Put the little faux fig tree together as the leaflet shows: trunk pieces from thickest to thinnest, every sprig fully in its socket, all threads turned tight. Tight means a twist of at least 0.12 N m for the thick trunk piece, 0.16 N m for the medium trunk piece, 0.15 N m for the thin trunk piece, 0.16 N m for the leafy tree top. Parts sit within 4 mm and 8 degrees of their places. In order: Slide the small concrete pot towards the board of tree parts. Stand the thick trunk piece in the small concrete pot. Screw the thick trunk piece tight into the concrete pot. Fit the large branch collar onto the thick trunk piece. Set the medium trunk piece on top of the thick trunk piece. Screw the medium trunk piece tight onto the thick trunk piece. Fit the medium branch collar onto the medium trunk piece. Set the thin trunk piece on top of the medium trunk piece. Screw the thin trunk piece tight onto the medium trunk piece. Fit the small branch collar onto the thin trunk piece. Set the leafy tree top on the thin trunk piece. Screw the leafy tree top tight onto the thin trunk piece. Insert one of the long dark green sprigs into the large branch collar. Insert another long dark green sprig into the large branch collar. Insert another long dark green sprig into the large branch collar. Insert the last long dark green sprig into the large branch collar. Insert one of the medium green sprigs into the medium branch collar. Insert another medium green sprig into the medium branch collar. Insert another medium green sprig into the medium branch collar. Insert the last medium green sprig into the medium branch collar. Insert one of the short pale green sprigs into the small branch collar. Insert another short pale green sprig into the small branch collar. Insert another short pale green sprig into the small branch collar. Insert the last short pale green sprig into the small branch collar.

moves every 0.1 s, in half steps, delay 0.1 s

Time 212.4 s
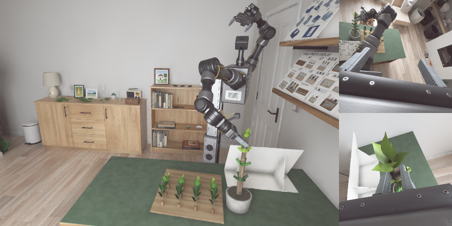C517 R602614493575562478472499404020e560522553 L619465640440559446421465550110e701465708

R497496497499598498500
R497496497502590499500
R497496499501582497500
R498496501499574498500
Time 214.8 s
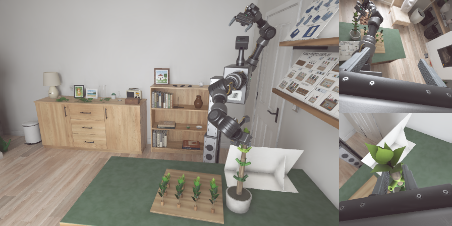C517 R602613495560562552566500424030e573552537 L620465640440559446421465550110e702465708

hold
hold
R504500499501520502469
R504500499501542502500
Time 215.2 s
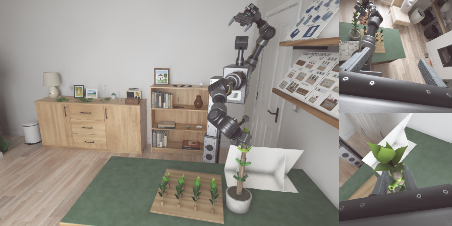C517 R601613495560562552566500425030e574552537 L619465641440559446421465550110e702465708

R500498500500558500500
R500498500499568498500
R500496496499580498500
R502496495500588500500
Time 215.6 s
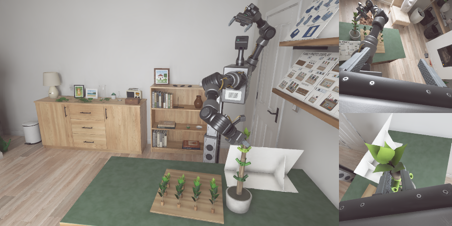C517 R602614495574562527535500406021e564543544 L619465641440559446421465550110e702465708

R502496495500592500500
R500496496500590500500
R499496496502584499500
R499496496502574499500
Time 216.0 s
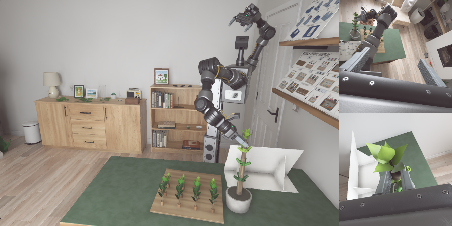C517 R602614494575562477471499404021e560522553 L619465641440559446421465550110e701465708

R499494498502562499500
R500494500499552498500
R500494500499532498500
hold
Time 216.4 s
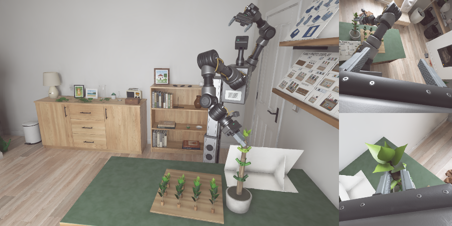C517 R601614493557562446431499427021e559514558 L619465640440559446421465550110e701465708

hold
hold
R501494502499514498500
R500494500499530498500
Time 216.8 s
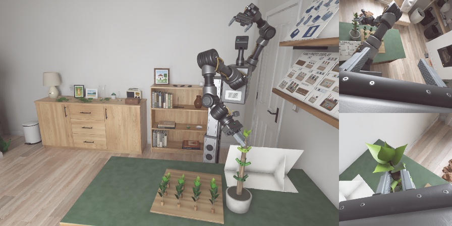C517 R601614493554562443427499431021e559513559 L619465640440559446421465550110e701465708

R500494500499546498500
R500494500499556498500
R500494500499560498500
R498494501499560498500
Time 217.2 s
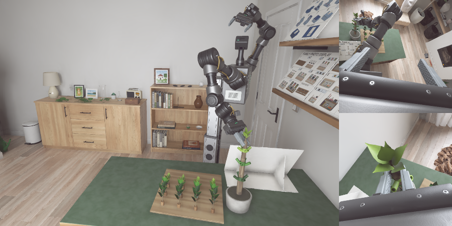C517 R601614493535562430411499455021e560512558 L619465640440559446421465550110e702465708

R498496501499552498500
R501496502499542498500
R501494502498526501500
hold
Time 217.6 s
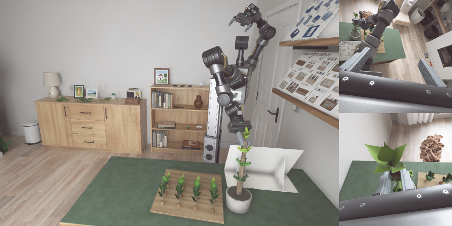C517 R600614492509562422401500489021e566510554 L619465640440559446421465550110e701465708

hold
hold
R501496502500482500510
R503496501500458500500
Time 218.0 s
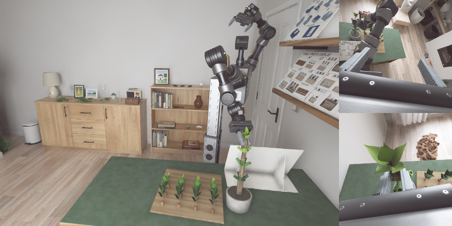C517 R600614492505562422400500493021e568510553 L619465640440559446421465550110e702465708

R503496503498438501500
R501498504498426501500
R503500503500416500500
R503502503500410500500
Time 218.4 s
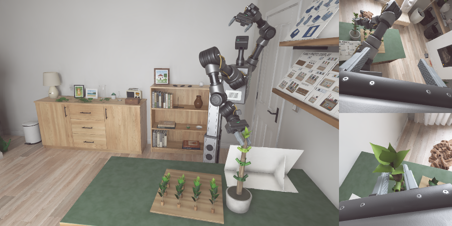C517 R601613493534562429410500457031e560511558 L619465641440559446421465550110e702465708

R504504505500412500500
R503502507500418500500
R500502506502432499500
R500500506503446501469
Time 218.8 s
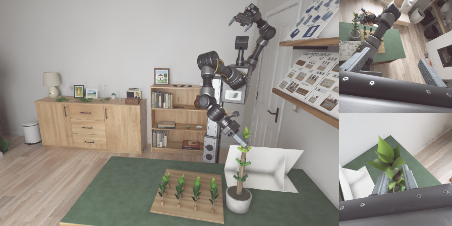C517 R602613493568561460450499413031e559517556 L619465640440559446421465550110e702465708

R501500504501480502500
R501498502500512500500
R500500500500534500500
R499500498500544500500
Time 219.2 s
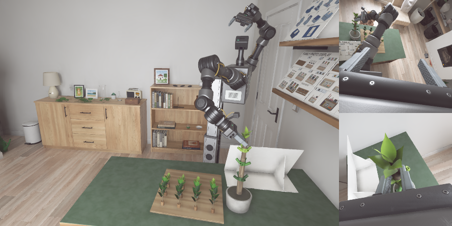C517 R602613494574562474467500406020e560520554 L619465640440559446421465550110e702465708

R499500496500548500500
R499500496499550498500
R497500499500544500500
R497500499500536500500
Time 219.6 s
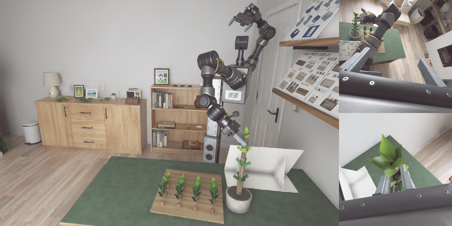C517 R602613493563561453440499420021e559515557 L619465641440559446421465550110e702465708

R497500499502520499500
R500500500
R500500500500504500500
hold
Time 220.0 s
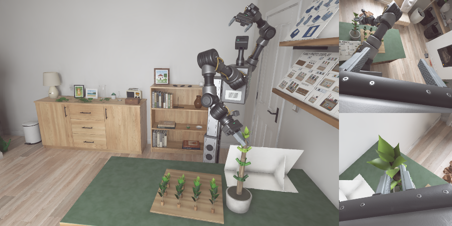C517 R601613493555562444429500430021e559513559 L619465641440559446421465550110e702465708

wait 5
R498500501
hold
hold
R499500498500516500500
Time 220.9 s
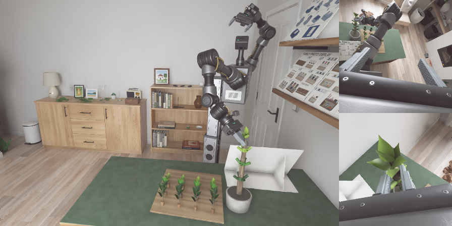C517 R601613493554561443428500431021e559513559 L619465640440559446421465550110e702465708

R497500499500532500500
R497500499500548500500
R497500499500556500500
R497500497500560500500
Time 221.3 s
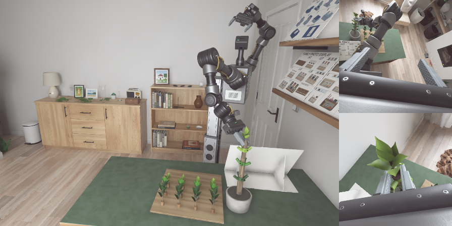C517 R601613493540561432414500449021e559512559 L619465641440559446421465550110e702465708

R497500497500562500500
R499500496500554500500
R499500498500544500500
R497500499499526498500
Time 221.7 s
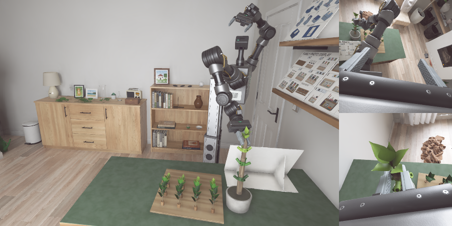C517 R600613493511562422401499486021e564510555 L619465640440559446421465550110e701465708

hold
R500500500
R500500500500502500500
hold
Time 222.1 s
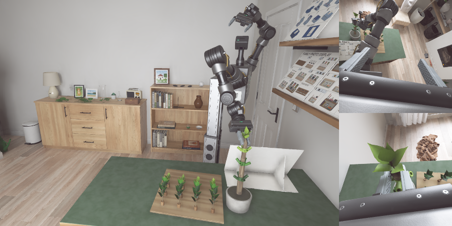C517 R600613493505561421400500493021e567510553 L619465641440559446421465550110e702465708

hold
R500500500500502500515
hold
R499500503
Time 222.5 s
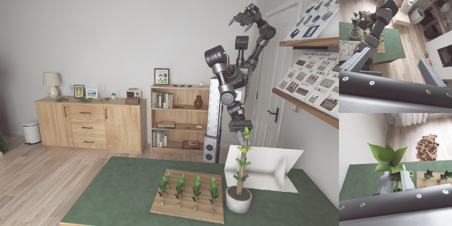C517 R600613493505561421400500493021e568509553 L619465641440559446421465550110e702465708

hold
hold
hold
R500498506500500500514
R499496515
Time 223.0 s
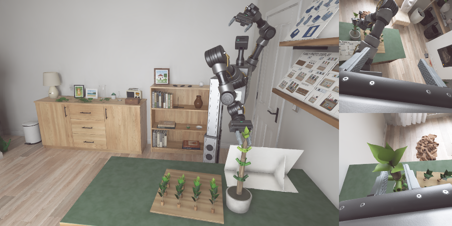C517 R600613493505561421400500494036e568509553 L619465640440559446421465550110e702465708

R499492526500500500514
R497488537
R496488542500500500506
R497490537
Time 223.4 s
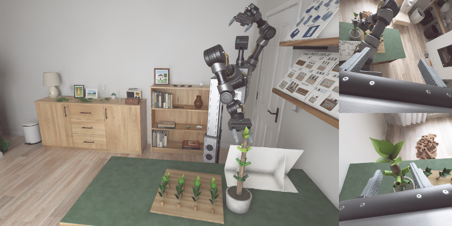C517 R600612498505561421400500494063e566508555 L619465640440559446421465550110e702465708

R499492526
R500496513
R501500504
hold
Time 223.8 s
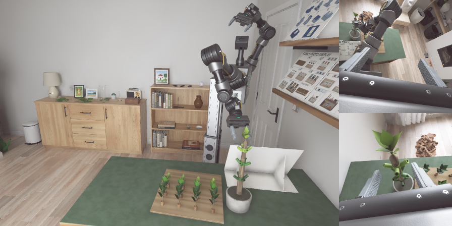C517 R599610503505561421400500494069e563508558 L619465641440559446421465550110e702465708

hold
hold
hold
hold
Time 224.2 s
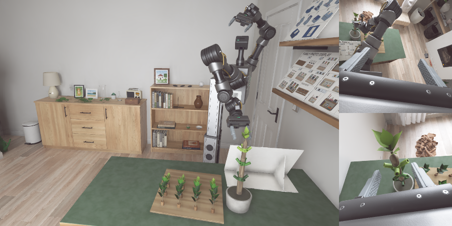C517 R600610503505561421400500494069e563508558 L619465640440559446421465550110e702465708

R471494492497500510500
R437488481493502522500
R405486467489506538500
R387486459484510555500
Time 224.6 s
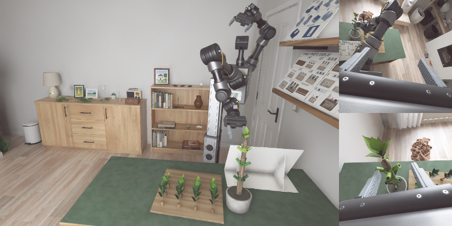C517 R591609501498559419401489495069e562507560 L619465640440559446421465550110e702465708

R379484445481514565500
R379478434481514569500
R400472433484514559500e520522469
R417466439487514545500e495526487
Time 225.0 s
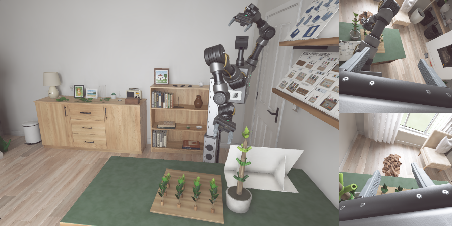C517 R567605489468541414415448507069e567508554 L619465641440559446421465550110e702465708

R429460447492518531500e474528503
R429454454501522519500
R423442454509532501500
R416432457515540482500
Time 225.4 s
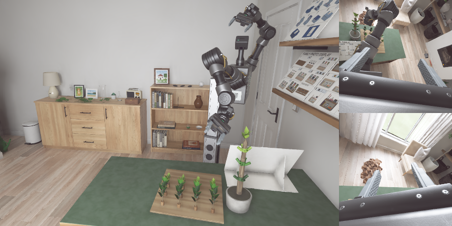C517 R552597478451531419428433518069e564513554 L619465640440559446421465550110e702465708

R418428469516542462500
R426432485516538447500
R432434495513534442500
R434438501508530441500
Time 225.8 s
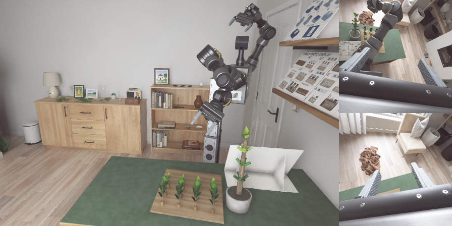C517 R536583472443555439419452532069e559509562 L619465640440559446421465550110e702465708

R444450499505522456500
R457466495504512471500
R476484494501506487500
hold
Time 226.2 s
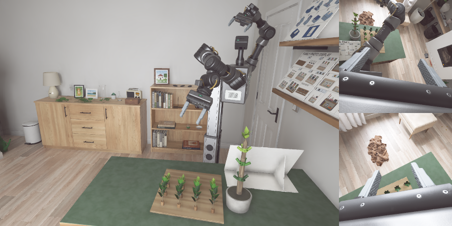C517 R525574471454572448413475543069e556508566 L619465641440559446421465550110e702465708

R501500497
hold
R499498503500500500500
hold
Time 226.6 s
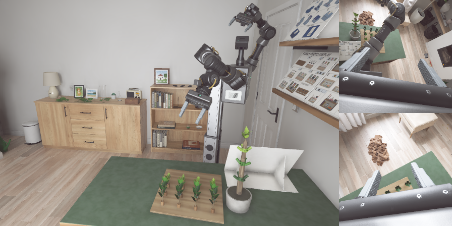C517 R525574471453572448413475543069e556508566 L619465640440559446421465550110e702465708

hold
B499500503
R502500499 B496500513
B493500528
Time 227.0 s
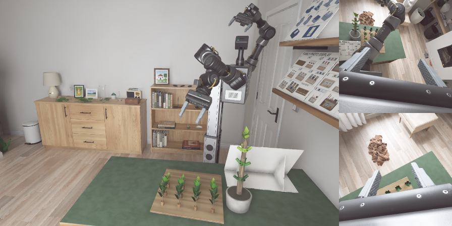C517 R526574470454572448413475543069e556508566 L619465640440559446420465549110e701465709

R504498501 B489499542
B486499553
R505498503 L501500504 B483499561
B481499566
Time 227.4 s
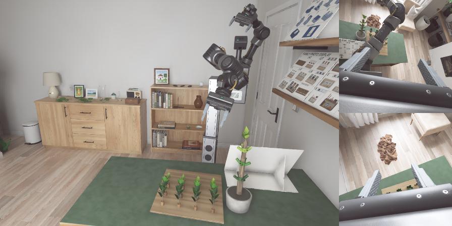C517 R553574459462572442408475530069e567508559 L621465641448559438414465538110e694465718

R500500500 B480499571
B480499572
B481499571
B483499566
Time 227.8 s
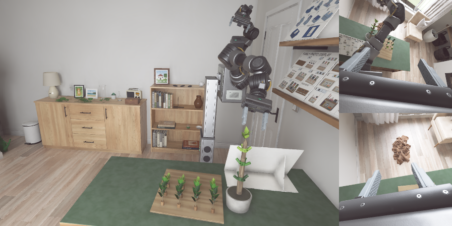C517 R594574450475572435404475510069e587508551 L622465642463559429408465519110e678465733

B485499558
B488499547
B491499533
R496500499 B495499519
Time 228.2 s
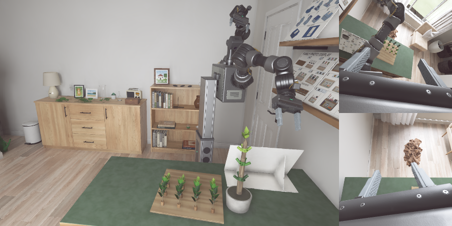C517 R626574449485572432403475495069e604508547 L624465643474559424406465504110e663465742

B496500505
R496500499 B490500493
B477500481
B463501469
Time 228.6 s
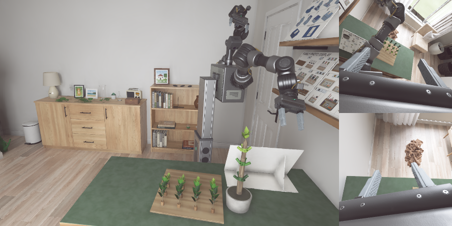C517 R625574449485572432403475494069e604508547 L622465643475559423407464503110e658465743

R478500498 L474498500 B452502457
R470500498 B444502452
B439503448
L494500504 B437503446
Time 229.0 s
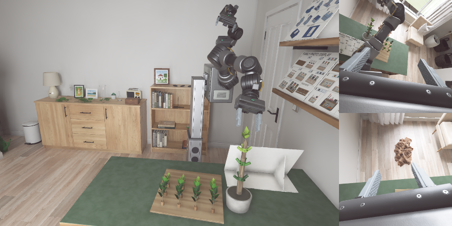C517 R574574447478572434403475505069e570508547 L593465640466559427407465514110e644465737

B437504446
B441503452
B449503458
B458502466
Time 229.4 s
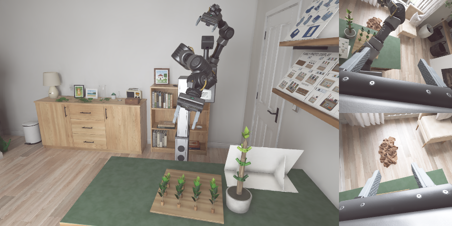C517 R513574455469572438405475519069e523508554 L560465643456559433410465528110e625465730

R504498502 B470501476
B483501488
R520498497 L522500499
hold
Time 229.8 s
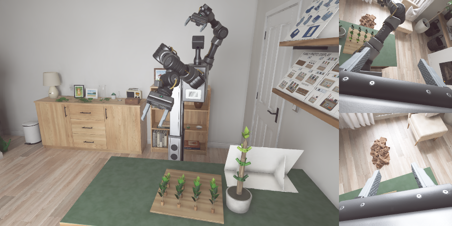C517 R485574461465572440406476526069e499508560 L544465646452560436412466534110e615465728

hold
R502498502
hold
hold
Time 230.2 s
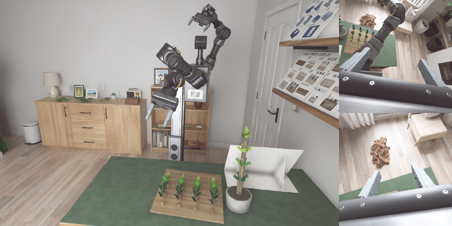C517 R490574460464572440407475525069e500508560 L549465645451559436413465533110e615465728

hold
hold
hold
hold
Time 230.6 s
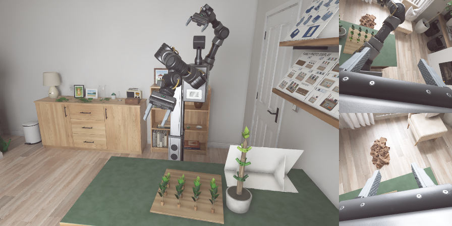C517 R488574460465572440406475525069e500508560 L547465645452559435412465533110e615465728

B500500500
R496504501 L494504503
R494514501e500514500 L492514503e500514500
R498524502e500526500 L498524500e498526500
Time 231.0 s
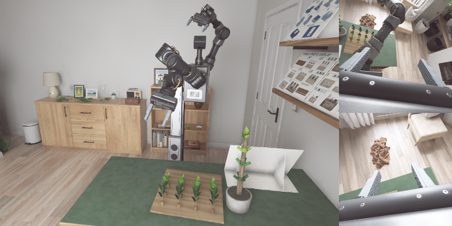C517 R489574460465572440406475525069e500508560 L547466645452559435412465533110e615465728

R502534502e500536502 L504534499e496536501
R504540499e500542500 L504542499e500542500
R502550500e500548498 L502552502e506548499
R500554500e498550498 L500556502e510548496
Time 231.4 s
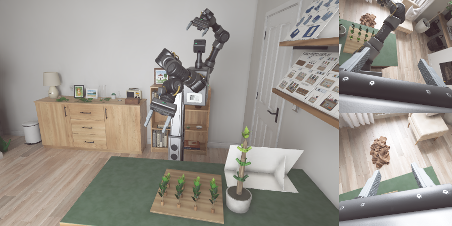C517 R489582460465572440407475525069e500515560 L548474645452559435412465533110e615472728

R498550502e498546498 L498550500e506546497
R498546502e500544500 L498544500e500544498
R500542500e500542500 L500542502e498544500
R502542500e500544500 L500544502e500544500
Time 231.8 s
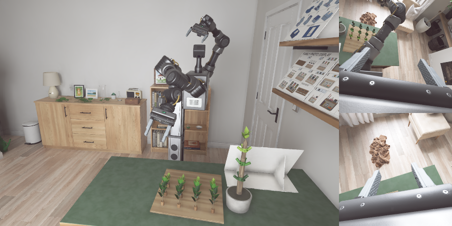C517 R489593460465572440406475525069e500525560 L547484645452559435412465533110e616482727

R502540502e500542500 L500542502e498542500
R500542502e500542500 L500542500e498542500
R498542500e500542500 L500542502e498542500
R498544500e500544500 L500544502e500544500
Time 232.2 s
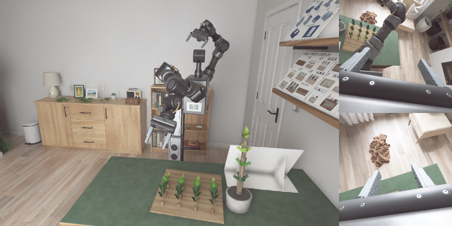C517 R489601460465572440407475525069e500533560 L548493645452559436412465533110e616491727

R500542500e500544500 L500542500e498544500
R502542502e500544500 L500544500e498544500
R502542502e500544500 L500544502e500544500
R500544502e500544500 L500546502e502544500
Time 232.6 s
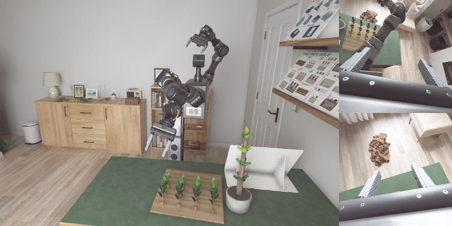C517 R489610460465572440406475525069e500543560 L547502645452559436412465533110e616500727

R500544500e500544500 L500544502e500542500
R500542500e500544500 L500542500e498542500
R500544500e500544500 L500542500e500544500
R500540500e500542500 L500540500e498542500
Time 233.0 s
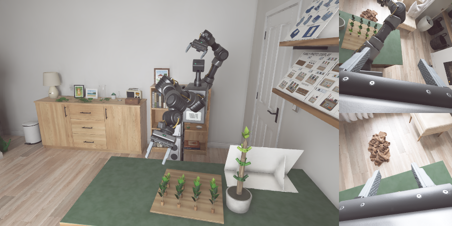C517 R489620460465572440406475525069e500552560 L547511645452559435412465533110e616509727

R500542502e500542500 L500542502e500542500
R500540502e500542500 L500542502e498542500
R498540502e500542500 L500542502e498544500
R500534500e502540502 L500536500e492542503
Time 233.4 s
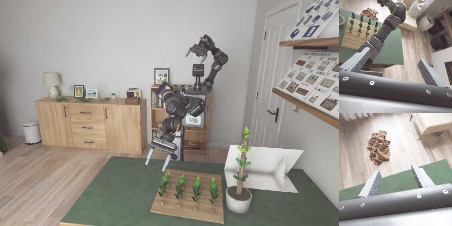C517 R489628460465572440407475525069e500560560 L547520645452559436412465533110e616518727

R500528500e502536502 L500528500e488536504
R500518500e500524502 L500518502e492524503
hold
L500502502
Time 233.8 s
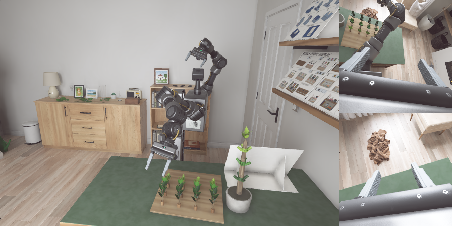C517 R489633460465572440406475525069e500568560 L547525645452559436412465533110e615525728

hold
hold
R500502500
hold
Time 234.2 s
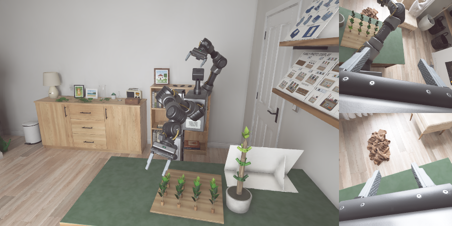C517 R489633460465572440407475525069e500568560 L547525645452559435412465533110e615525728

R499512508504496499460
R495534521510488498460
R490556536520476497460
R482574550527460494460
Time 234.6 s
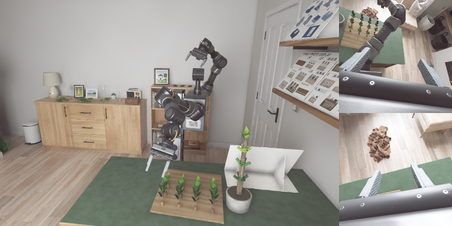C517 R488638463468575442405475519059e498568561 L548525645452559436413465533110e615525728

R475584557529444489473
R469586558526434486500
R467586558520432483500
R467588560513430478500
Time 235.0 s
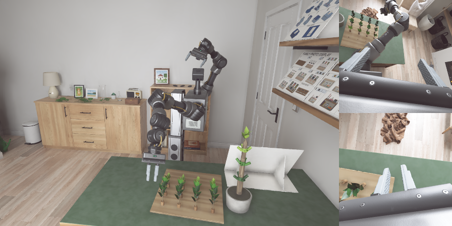C517 R483655474496587450405482476025e488574568 L547525645452559436412465533110e615525728

R473590561506430475500
R481590560502430471500
R495586558495432470500
R510582553491432471500
